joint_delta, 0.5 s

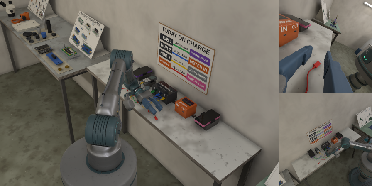R joints -59 69 78 -45 93 -31, 428 319 910, 28 -90 -34, -94 -33 11, 40. Torso joints 255. Base. Camera -171 -862 2024, 31 74 -59, 92 -38 1

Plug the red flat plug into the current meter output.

R532545385594596507500 B500500500
